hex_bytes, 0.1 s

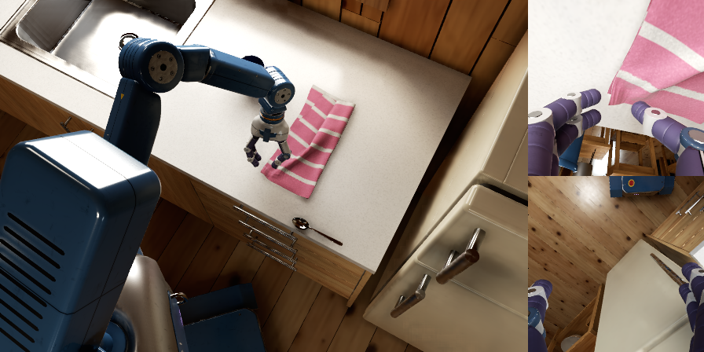R 193 985 -32, 0 100 0, -26 0 96, 126, tips 0 -75 146, 12 74 147, -12 74 147. L -74 1273 540, -15 91 -39, 96 4 -27, 30, tips 0 24 145, 12 -23 147, -12 -23 147. Camera 1316, -6 93 36, 100 6 0

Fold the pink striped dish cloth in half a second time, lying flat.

8008008008008008000008008008008008008008008008007D67D87B989A82D874C1A800800800800800800800800800
